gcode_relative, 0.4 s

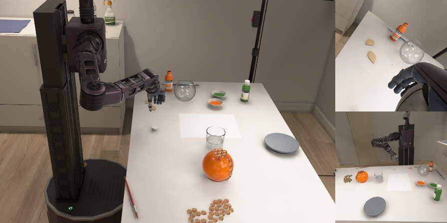R 351 -191 888, 0 0 -100, 34 94 0, 56, tips 13 5 105, 18 74 106, 3 74 105, -10 73 102, -23 77 91. Camera 342 -1593 1658, 5 87 -50, 100 -3 4

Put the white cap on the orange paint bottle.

G91 G1 X-0.2 Y0.0 Z-65.4 A0.0 B0.0 C0.0 S45.6
M100 (thumb) -0.1 8.4 0.1
M100 (index) 0.0 -5.6 0.1
M100 (middle) 0.0 -3.5 0.1
M100 (ring) 0.0 -3.1 0.0
M100 (little) -0.8 -1.1 -0.3
